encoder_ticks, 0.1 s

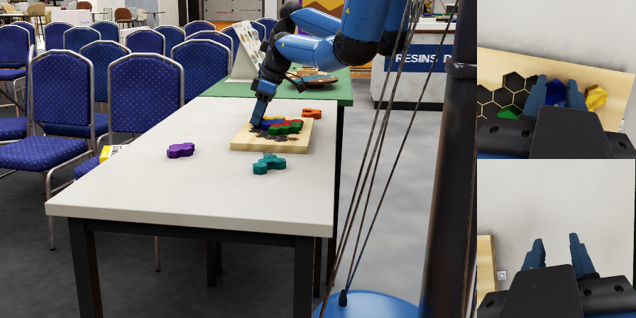R joints 20 -7 116 0 -81 -35, 465 -352 133, 44 -15 -88, 20 -94 26, 38. L joints -50 11 80 -16 -80 55, 428 -106 41, 34 2 -94, 6 -100 0, 30. Torso joints 816. Base. Camera 108 1252 379, 25 -92 -31, -96 -26 -1
2272,1966,3365,2052,1129,1653,38,1477,2176,2959,1863,1141,2675,30,816,0,0,2048

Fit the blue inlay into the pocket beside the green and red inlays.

2269,1966,3364,2048,1129,1661,38,1478,2177,2956,1863,1143,2676,45,816,0,0,2048
